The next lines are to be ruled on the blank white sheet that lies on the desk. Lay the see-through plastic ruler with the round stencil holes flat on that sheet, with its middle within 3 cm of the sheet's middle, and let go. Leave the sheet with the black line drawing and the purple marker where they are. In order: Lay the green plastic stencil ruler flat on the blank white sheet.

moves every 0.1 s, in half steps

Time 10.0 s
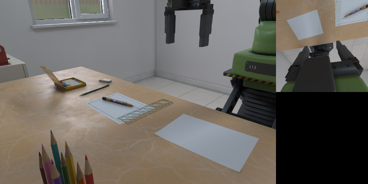C522 R531520383500600500432500574094e582434413

R500498503500500500486
R491516505495500506500
R475544513485500516472
R464564520476500524500
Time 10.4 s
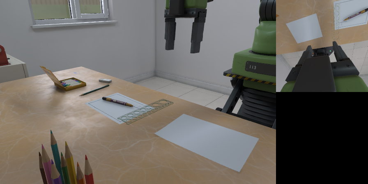C522 R527526384493600494432500573066e581434414

R463568522475500526480
R464568520476502527500
R464568517475502529486
R464570517474500528500
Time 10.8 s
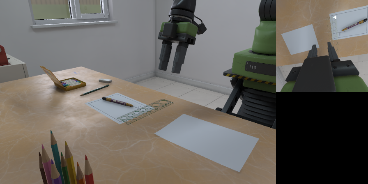C522 R519541388475594477433500574038e575437418

R464570517474500528486
R463572515475500529500
R465572513475500529485
R467572510476502527500
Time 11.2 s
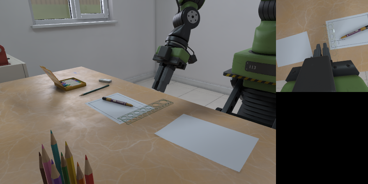C522 R512557390458582462433500574009e563447422

R471574505476502527500
R480556502481500521500
R490524503489500511500
R499502502
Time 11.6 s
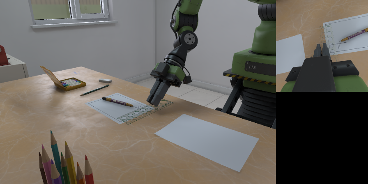C522 R508566391449572454433500574009e552462427

hold
hold
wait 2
R502494501
hold
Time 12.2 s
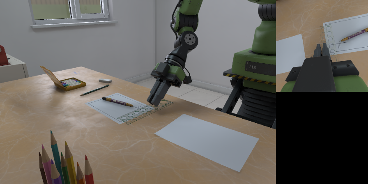C522 R508566391449572453433500574009e552462428

hold
hold
R495510494500500500503
R490522487
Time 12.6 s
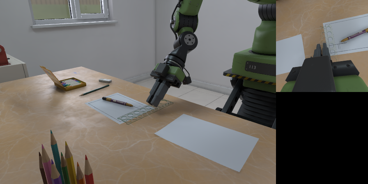C522 R507567390449572453433500574009e552463427

R490524487
R495516494
R500508500
hold
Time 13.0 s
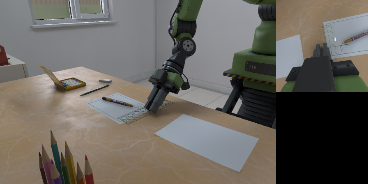C522 R506571389449572453433500574012e550467426

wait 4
R502500501
R502502501
R502504501
R502504501
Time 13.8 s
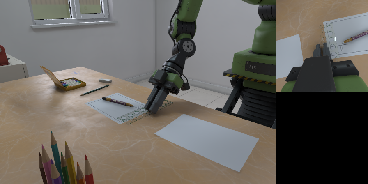C522 R506572389449572453433500574012e550468426

hold
hold
R502500501500500500497
hold
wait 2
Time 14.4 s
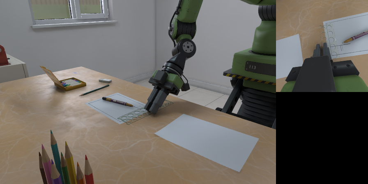C522 R506572389448572453433500574012e550468426

R502500501500500500497
hold
hold
hold
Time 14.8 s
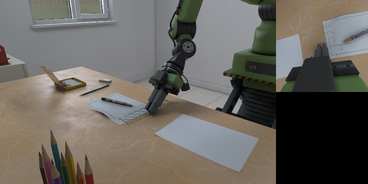C522 R506572389448572453433500574006e550468426

hold
R502500501501500498509
hold
hold
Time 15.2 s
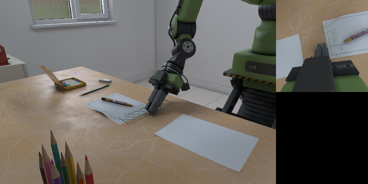C522 R506572389449572453433500574006e550468426

hold
hold
hold
R502496501
R502492501
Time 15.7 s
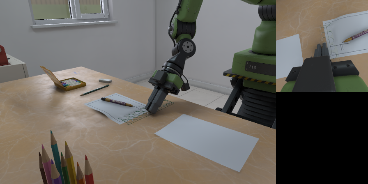C522 R506572389449572454433500574007e550468426

R503492500
R504494498
R504496495
R505496494
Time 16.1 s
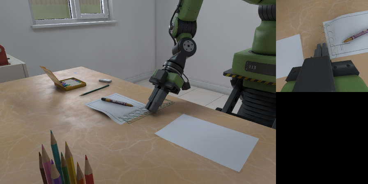C522 R507571388449572454433500574007e551467425

R506498495
R506498495
R506498495
R506496495
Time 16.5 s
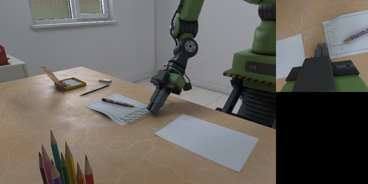C522 R508571387449572454433500574007e551467424

R505496496
R505498496
hold
hold
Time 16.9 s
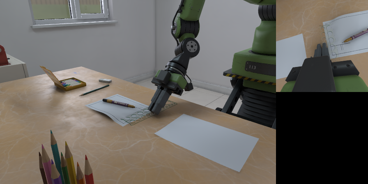C522 R509571386449572454433500574007e551467423

hold
R502494501
R502490501
R502488501
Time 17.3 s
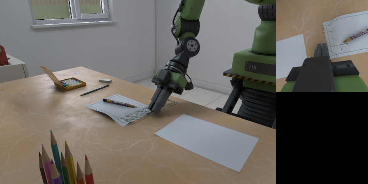C522 R509570386449572454433500574007e551466423

R503488502
R503488502
R502486504
R504486505
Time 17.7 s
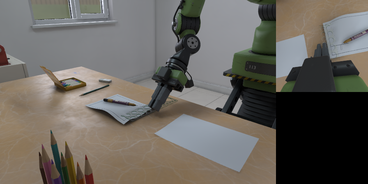C522 R509568386449572454433500574007e552464424

R505486504
hold
R502496501
hold
hold
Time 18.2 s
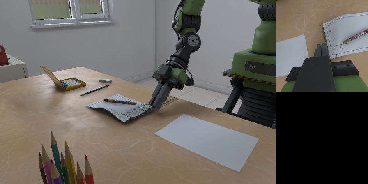C522 R509567387449572454433500574007e553463424

R500504500
R498512499
R498516499
R498514499
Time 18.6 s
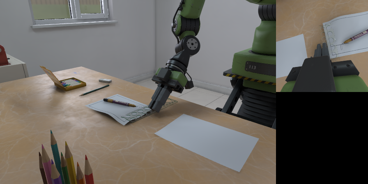C522 R509570386449572454433500574007e552465424

R498510499
R500508500499500502510
R502504501499500502503
R502500501500500500500
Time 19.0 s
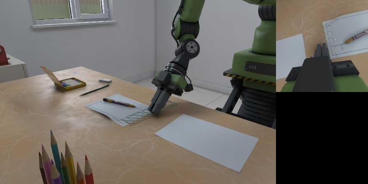C522 R509572386448572453433500574007e551467424

R503496500502500497500
R500492500508500493500
R497486500511500489500
R494484498512500484511
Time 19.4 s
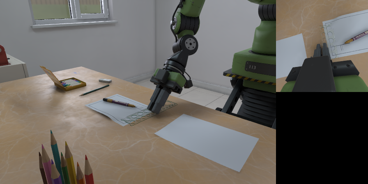C522 R508570386453577457433500574009e553464421

R487482497516500479500
R482482497521500476516
R477484497524500473500
R474488498524500473512
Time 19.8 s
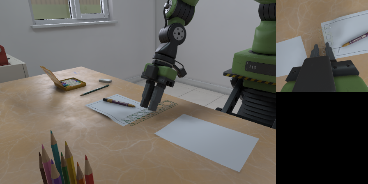C522 R504567385468590470433501574031e556460417

R473490499524500473500
R473494499525500471505
R472498496525498471500
R474502498524498473505
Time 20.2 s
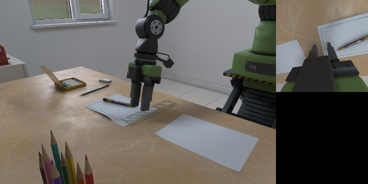C522 R498567384485597484433502574036e554467412

R477504497521500473500
R478508498520500475500
R487508500515500484500
hold
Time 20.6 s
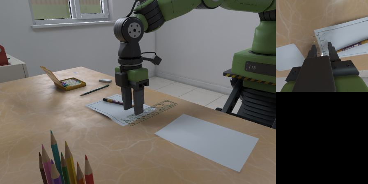C522 R494568384502600498433503574041e550487409

R502498501501500498500
hold
hold
hold
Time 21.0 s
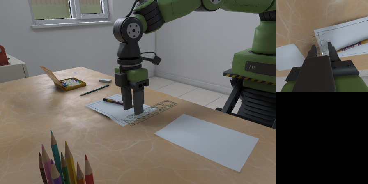C522 R494569384502600498433503574041e549488409

R500510503
R501522506
R501524506
R500516503
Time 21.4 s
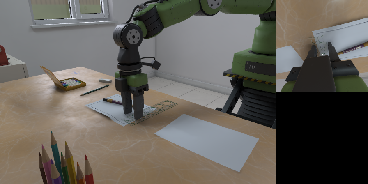C522 R494573385502600498433503574041e549491409

R502508501
R502506501
R502504501
R502504501
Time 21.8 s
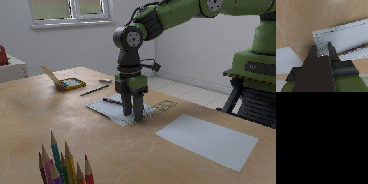C522 R493574385502600498433503574041e549493409

hold
hold
R504504501500500500506
R504504501500500500512
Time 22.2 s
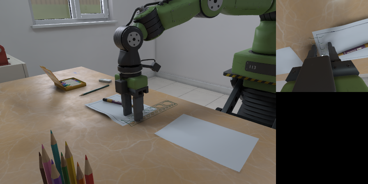C522 R493574384502600498433502575041e549493409

R506504499
R506504499500500500517
hold
hold
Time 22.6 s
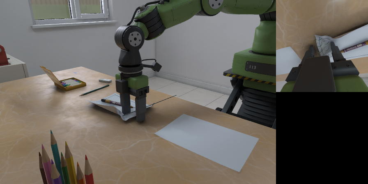C522 R494574384501600499433502575058e549491409

hold
hold
hold
hold
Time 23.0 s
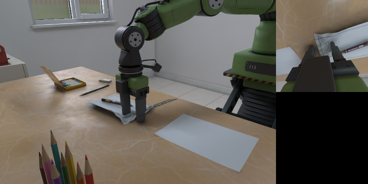C522 R494574384501600499433501575058e549492408

hold
hold
hold
R503502500498500499508
R503500500
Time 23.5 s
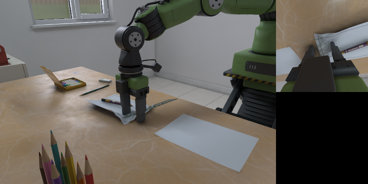C522 R494574384501600499434501575058e549492408

R504498501
R504494501
R502490501495500504500
R502486501490500510500
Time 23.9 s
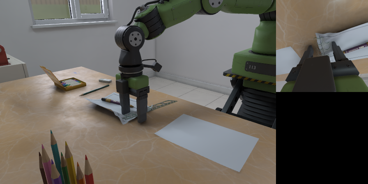C522 R494573384500600498433502575066e549489409

R500482503484502518500
R502478504479502524500
R502474501476500527500
R502470501475500529500
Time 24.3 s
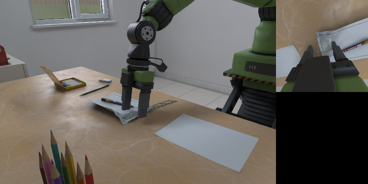C522 R494570384485598484434502575066e552473412

R502470501474502530500
R500472500473502532492
R497474498473502532500
R493478499474502530500
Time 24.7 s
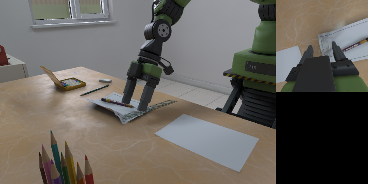C522 R494565384464587467434501575066e554463418

R494488498474500530500
R494498498475500529492
R496502499484500521500
R497498500494500508494
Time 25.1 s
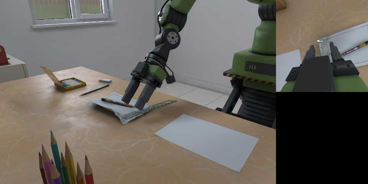C522 R492564384449574455434501576052e552465423

hold
hold
hold
hold
R507500511500486500500
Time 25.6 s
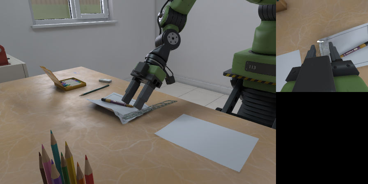C522 R492563383448572454434501575046e552465423

R514502518500472500500
R514504524500466500500
R516504522499466502500
R512508520499468502500
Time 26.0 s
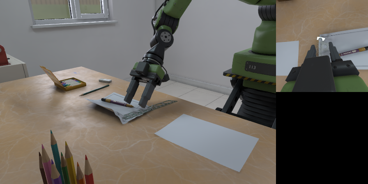C522 R495565388460572443418500557046e549468431

R512512517498474499500
R507512511500484500500
R504510505
R502510501500500500500
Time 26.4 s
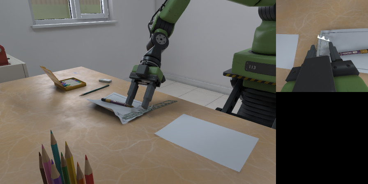C522 R496568390466572439413500549046e548472435

R502512501
R503512500
R503510500
R503510500
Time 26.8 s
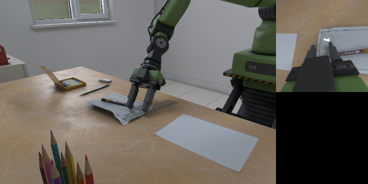C522 R496570389466572439413501549046e547475435

R503510500
hold
R502500501500500500497
R502500501500500500490
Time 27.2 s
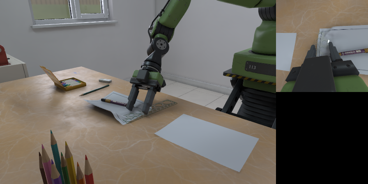C522 R496572389466572439413501549047e546476435

R502500501500500500490
R502500501500500500490
R503500500500500500507
hold
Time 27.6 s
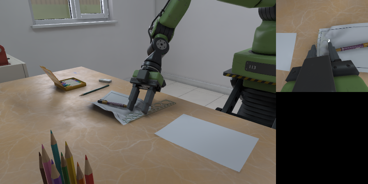C522 R496572389466572439413501549046e546476435

hold
R502500501
hold
hold
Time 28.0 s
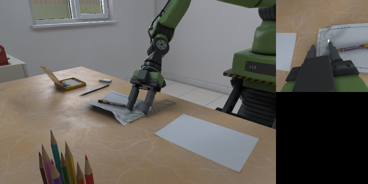C522 R496572389466572439413501549046e546476435

hold
R500502500
R501506498501500498504
hold
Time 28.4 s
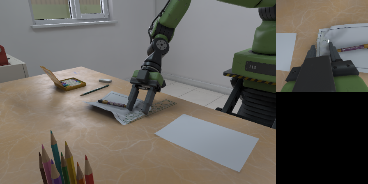C522 R496572389466572439413501549046e546476435

R504506498501500498508
R505506496
R508506496500500497512
R507506498
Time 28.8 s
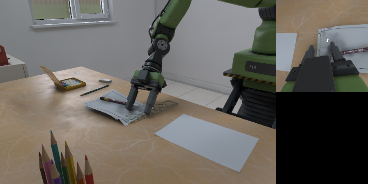C522 R496572389466572439413500549057e546476434

R507506498500500497505
R508506496
R507506498
R507506498
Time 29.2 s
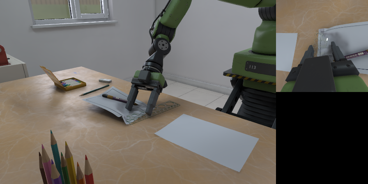C522 R497572388466572439413500550061e547476434

hold
hold
hold
R506506499500500497505
R508506499500500497509
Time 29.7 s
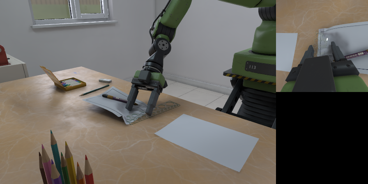C522 R497572388465571439413500550061e547476434

R510506497
R510506497500500497513
hold
R508506499501498496506
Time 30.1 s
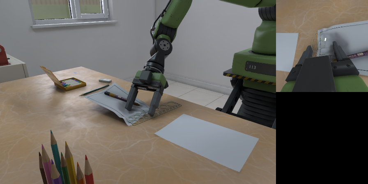C522 R498572388465571439413500550072e547475433

R508506499
R508506499
hold
hold
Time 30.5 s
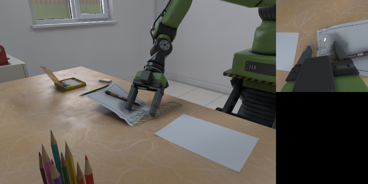C522 R498572388466572439413500549075e547475433

hold
R504506501
R503506502500500497495
R500506503
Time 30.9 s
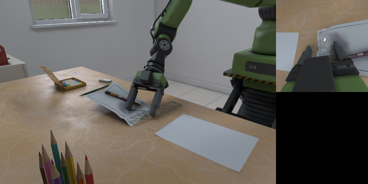C522 R498572388466571439413500549076e547475433

R499506504500500497490
R499506504
R500504503
R502502504
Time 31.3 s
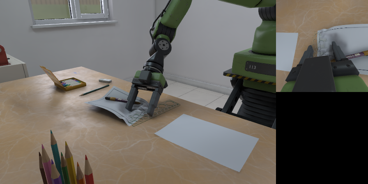C522 R497572388466571439413500549066e547476434

hold
R501500506
R498500509
R495502514
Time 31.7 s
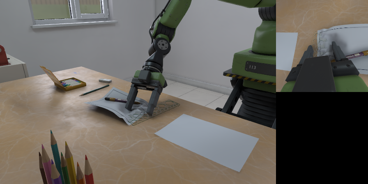C522 R497572389466572439413500549066e547476434

R493502515
R493502515
R493502515
R493500515
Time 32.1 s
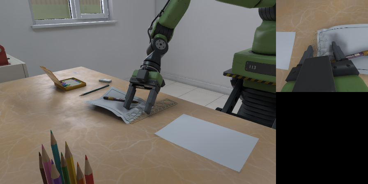C522 R496572391466572439413501549066e546476436

R493502515
R494502511
R495502509
hold
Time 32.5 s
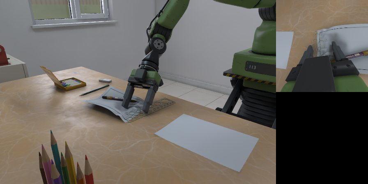C522 R494572393466572439413501549066e546477437

hold
hold
hold
hold
